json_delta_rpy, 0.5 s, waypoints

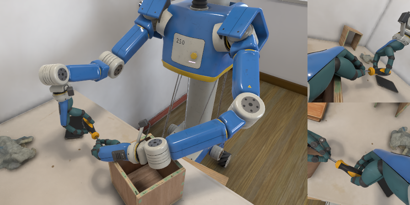R 642 -103 859, -56 46 -69, 67 -23 -70, 25, tips 14 26 124, 23 65 125, 6 67 125. L 670 1 860, -28 -88 -38, -95 31 -2, 0, tips 16 -39 124, 23 -50 125, 7 -54 125. Base. Camera 1004 483 1443, -64 -49 -59, -61 79 0

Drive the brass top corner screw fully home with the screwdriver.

{"right": {"position": {"x": 1.4, "y": 1.9, "z": -0.3}, "rotation": {"roll": -12.6, "pitch": -33.4, "yaw": 4.5}, "grip": 0.42, "thumb": {"thumb_x": 0.2, "thumb_y": -9.6, "thumb_z": -0.1}, "index": {"index_x": -0.2, "index_y": 9.6, "index_z": 0.2}, "middle": {"middle_x": 0.0, "middle_y": 9.2, "middle_z": 0.3}}, "left": {"position": {"x": -1.4, "y": -0.9, "z": -7.1}, "rotation": {"roll": -1.7, "pitch": 1.3, "yaw": 0.1}, "grip": 0.01, "thumb": {"thumb_x": 0.0, "thumb_y": -7.8, "thumb_z": -1.7}, "index": {"index_x": 0.3, "index_y": 1.5, "index_z": -0.4}, "middle": {"middle_x": -0.1, "middle_y": 3.7, "middle_z": -0.9}}, "base": {"forward": 0.2, "left": 0.1, "turn_left": 0.0}}
